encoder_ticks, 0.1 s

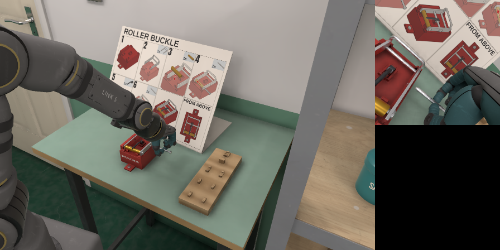R joints -126 -10 -148 130 -12 5 5, 445 -135 40, 0 1 -100, 95 -30 0, 0, tips 15 30 90, 16 44 91, 6 37 58. Torso joints 502. Base. Camera -126 -399 573, 77 27 -58, 33 -95 0
614,1938,369,3526,1916,2110,2109,0,15,30,90,16,44,91,6,37,58,502,0,0,2048

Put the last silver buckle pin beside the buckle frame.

609,1938,365,3529,1913,2107,2115,0,15,31,90,16,43,91,6,37,58,502,0,0,2048
